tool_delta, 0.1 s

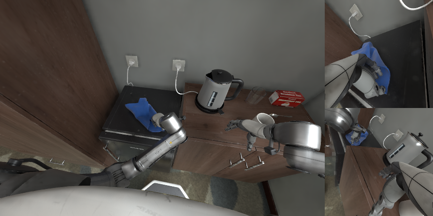R 359 553 245, 2 100 -5, -42 5 90, 104, tips 9 -10 133, 25 112 135, 6 113 135, -11 113 131. L -12 677 385, 0 100 0, 57 0 -82, 29, tips 15 -27 135, 25 -73 135, 7 -72 135, -11 -69 131. Base. Head 10 52. Camera 1414, 0 79 61, 100 0 0

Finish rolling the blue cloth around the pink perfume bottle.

R500500500t500500500i500500500m500500500r500500500 L500498504500500500491t501494500i500505500m500503500r500505500 B500500500
